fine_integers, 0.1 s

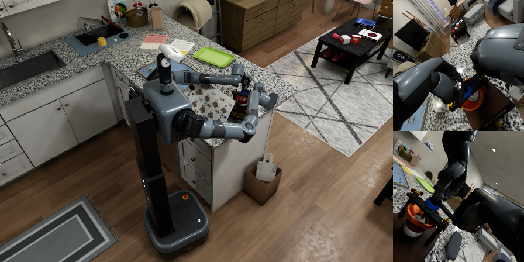R 709 109 211, 29 49 -82, 42 71 57, 0, tips 17 37 123, 24 48 123, 6 56 125, -14 43 56. L 665 172 223, 0 -1 -100, -86 -51 1, 17, tips 16 -31 122, 25 -64 124, 6 -66 124, -13 -41 64. Base. Camera -353 -1154 1494, 31 63 -71, 89 -46 -2
70930,10910,21098,7498,27556,8602,0,1734,3665,12312,2359,4810,12313,560,5632,12480,-1353,4257,5640,66536,17247,22300,27252,-15422,95,1711,1602,-3135,12239,2505,-6370,12362,560,-6623,12415,-1321,-4078,6422,0,0,0

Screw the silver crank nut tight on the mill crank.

70993,10889,21002,7520,27512,8636,0,1794,4673,12011,2360,4518,12195,560,4406,11772,-1343,4262,5631,66730,17397,22280,26386,-16975,-8,149,1896,-4674,11760,2416,-5699,12220,560,-5723,12115,-1317,-4113,6201,6,0,2
